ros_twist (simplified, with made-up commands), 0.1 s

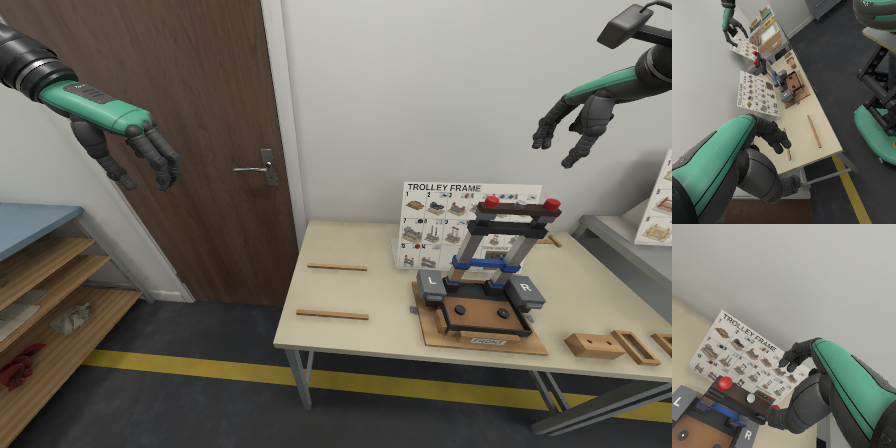R 546 -348 1229, 7 0 -100, 100 -1 7, 59, tips 15 10 124, 23 84 125, 7 84 125, -10 40 66, -21 39 60. L 408 335 1211, 0 0 -100, -17 99 0, 38, tips 15 -20 125, 24 -73 125, 7 -74 126, -10 -40 66, -21 -39 60. Base. Head 5 35. Camera 116 8 1375, 78 7 -62, 9 -100 -1

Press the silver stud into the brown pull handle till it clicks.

right_twist: {linear: {x: -0.001, y: 0.000, z: 0.007}, angular: {x: 0.00, y: 0.00, z: 0.00}}
right_gripper: {position: 0.060}
right_thumb: {thumb_x: 0.000, thumb_y: 0.000, thumb_z: 0.000}
right_index: {index_x: 0.000, index_y: 0.000, index_z: 0.000}
right_middle: {middle_x: 0.000, middle_y: 0.000, middle_z: 0.000}
right_ring: {ring_x: 0.000, ring_y: 0.000, ring_z: 0.000}
right_little: {little_x: 0.000, little_y: 0.000, little_z: 0.000}
left_twist: {linear: {x: 0.000, y: 0.000, z: 0.000}, angular: {x: 0.00, y: 0.00, z: 0.00}}
left_gripper: {position: 0.038}
left_thumb: {thumb_x: 0.000, thumb_y: 0.000, thumb_z: 0.000}
left_index: {index_x: 0.000, index_y: 0.000, index_z: 0.000}
left_middle: {middle_x: 0.000, middle_y: 0.000, middle_z: 0.000}
left_ring: {ring_x: 0.000, ring_y: 0.000, ring_z: 0.000}
left_little: {little_x: 0.000, little_y: 0.000, little_z: 0.000}
cmd_vel: {linear: {x: 0.000, y: 0.000}, angular: {z: 0.00}}
head: {pan: 0.00, tilt: 0.00}
